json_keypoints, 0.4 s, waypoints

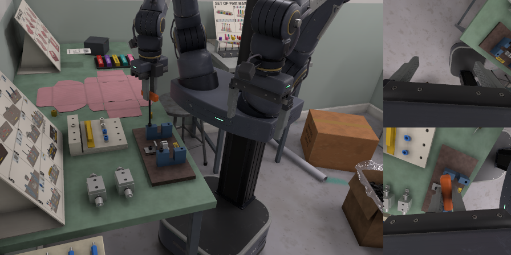R 373 -87 182, 0 0 -100, -100 4 0, 17. L 433 318 287, 0 0 -100, 0 -100 0, 110. Base. Camera 995 594 633, -67 -53 -52, -66 75 7
{"right": {"points": [372.5, -87.2, 302.5, 390.9, -87.7, 182.5, 354.1, -86.2, 182.5]}, "left": {"points": [433.6, 317.8, 406.8, 433.3, 252.7, 286.9, 433.3, 382.7, 286.8]}, "base": [0.0, 0.0, 0.000]}

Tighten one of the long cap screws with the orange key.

{"right": {"points": [372.1, -86.8, 307.9, 381.9, -89.8, 187.9, 362.6, -83.2, 187.9]}, "left": {"points": [433.5, 317.0, 407.1, 433.4, 252.0, 287.1, 433.3, 382.0, 287.1]}}
